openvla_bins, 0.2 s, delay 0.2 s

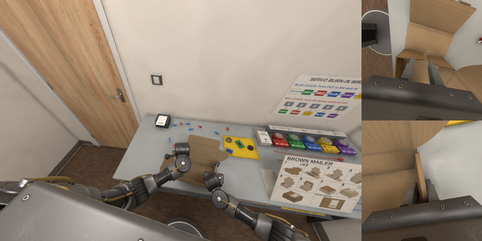R 220 355 794, 29 24 93, 95 3 -31, 24. L 6 296 774, 0 70 71, 23 -69 68, 34. Base. Camera 1642, 0 -70 -71

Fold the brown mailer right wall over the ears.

128 128 128 128 128 128 47 128 128 128 128 128 128 79 128 128 128
